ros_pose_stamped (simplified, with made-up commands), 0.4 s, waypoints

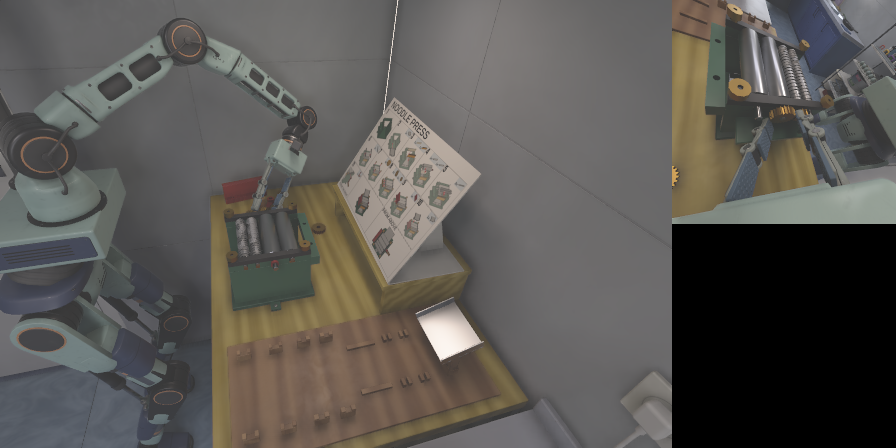R 459 18 135, -50 -65 -58, -76 1 65, 42. Base. Camera 403 -780 700, 24 75 -62, 96 -28 4
pose: {position: {x: 0.4590, y: 0.0178, z: 0.1349}, orientation: {x: 0.704, y: -0.543, z: 0.000, w: 0.459}}
gripper: {position: 0.0416}
base: {forward: 0.0000, left: 0.0000, turn_left: 0.000}

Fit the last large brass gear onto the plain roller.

pose: {position: {x: 0.4787, y: 0.0412, z: 0.1560}, orientation: {x: 0.732, y: -0.514, z: -0.008, w: 0.448}}
base: {forward: 0.0000, left: -0.0001, turn_left: 0.000}
